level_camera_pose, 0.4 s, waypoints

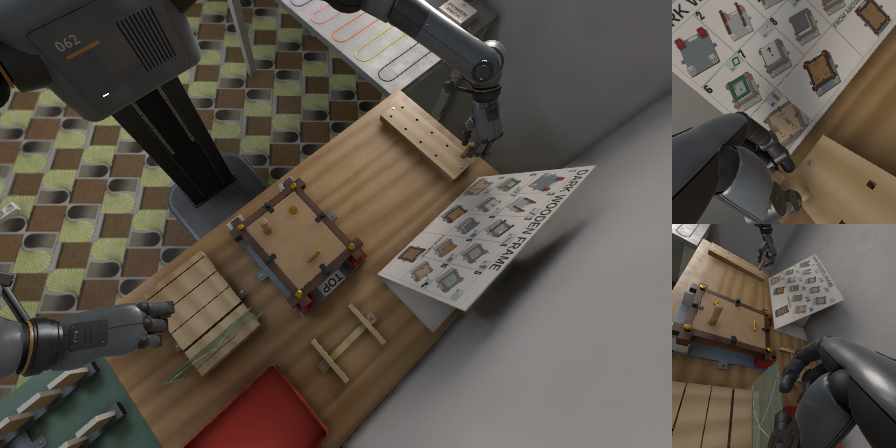R -283 558 23, 1 100 0, 97 -1 23, 9, tips 17 28 108, 25 64 109, 6 44 75, -13 40 66. L 395 741 497, 0 100 0, -41 0 91, 18, tips 16 -30 124, 25 -66 124, 6 -63 124, -13 -41 67. Base. Camera 805, 4 94 34, 100 -4 0
R429639256501600500597499523009t500500500i500500500m500500500r500500500 L599685374500600500459500591018t500500500i500500500m500500500r500500500 B500500500

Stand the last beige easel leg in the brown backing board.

R429640256501600500597499523009 L599685374500600500458500591009t500497500i500507500m500502500r500501499 B500500501
